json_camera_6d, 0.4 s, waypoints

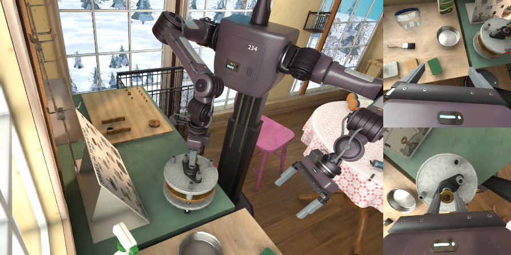R 6 110 960, -10 81 57, 19 -55 82, 32. L 285 202 774, -63 70 32, -24 -58 78, 110. Base. Camera 836, 11 -81 -57
{"right": {"position": [0.006, 0.110, 0.960], "rotation": [-0.976, -0.193, 0.097, 0.189, -0.546, 0.816], "gripper": 0.032}, "left": {"position": [0.285, 0.202, 0.774], "rotation": [-0.736, -0.414, -0.536, -0.244, -0.576, 0.780], "gripper": 0.110}, "base": [0.000, 0.000, 0.000]}

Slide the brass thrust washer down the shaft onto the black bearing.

{"right": {"position": [0.002, 0.131, 0.975], "rotation": [-0.976, -0.195, 0.096, 0.190, -0.546, 0.816], "gripper": 0.000}, "left": {"position": [0.285, 0.202, 0.774], "rotation": [-0.736, -0.413, -0.536, -0.244, -0.577, 0.780], "gripper": 0.110}, "base": [0.000, 0.000, -0.001]}
